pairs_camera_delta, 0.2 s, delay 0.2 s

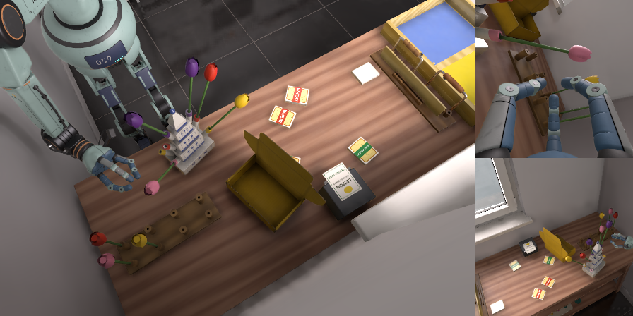R -308 64 901, 85 52 -9, -40 53 -75, 27, tips 0 -22 146, 19 11 147, -18 10 146. Base. Camera 1007, -3 -36 -93

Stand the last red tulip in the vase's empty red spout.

position x=-41 y=+49 z=-7 rotation rx=-11.7 ry=-2.2 rz=+12.7 grip=-1 thumb thumb_x=+0 thumb_y=+0 thumb_z=+0 index index_x=+0 index_y=+0 index_z=+0 middle middle_x=+0 middle_y=+0 middle_z=-1 | base forward=+0 left=+0 turn_left=+0.0
